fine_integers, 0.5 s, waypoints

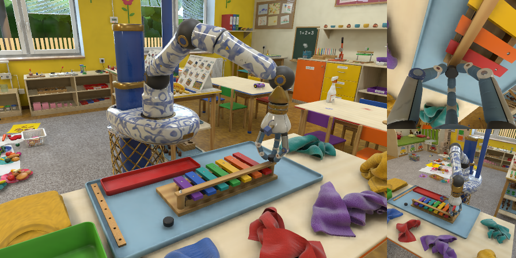R 624 56 88, 0 0 -100, -97 23 0, 23, tips 0 -19 146, 17 10 146, -17 10 147. Base. Camera 1041 -669 466, -70 63 -34, 67 74 1
62449,5559,8807,19498,-24622,-13,2304,0,-1889,14648,1704,993,14621,-1704,1037,14672,0,0,0

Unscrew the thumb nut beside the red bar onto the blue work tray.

62459,5587,9020,22643,-21741,-19,833,0,-1494,14450,1210,785,14422,-1096,735,14371,-11,-8,0
